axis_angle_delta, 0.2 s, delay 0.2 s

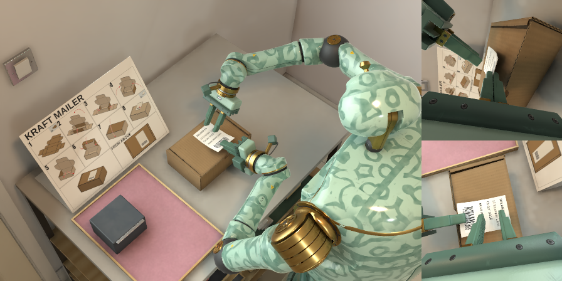R 569 -29 122, 0 50 -87, 100 -2 0, 28. L 497 -13 98, 95 -3 -32, -32 0 -95, 0. Base. Camera -130 735 1463, 40 -43 -81, -74 -68 0

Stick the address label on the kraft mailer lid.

right position: -0.1 1.4 -2.9; rotation: 0.32 -0.56 -0.76 0.3
left position: 0.0 -0.1 -0.3; rotation: -0.04 1.00 0.05 1.2; gripper: 0.0
base: 0.0 0.0 0.0
